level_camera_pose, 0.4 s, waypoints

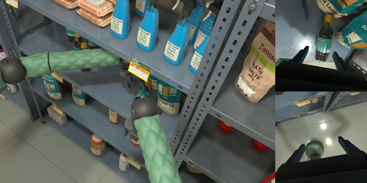R 84 875 491, 0 100 0, 82 0 -57, 110. L 86 978 858, 31 94 -13, 85 -34 -41, 80. Camera 1073, 7 76 65, 100 -9 0
R521719373500600500582500443110 L522744465531594487585466459080

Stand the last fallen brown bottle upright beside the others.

L530758461531594488588466465080
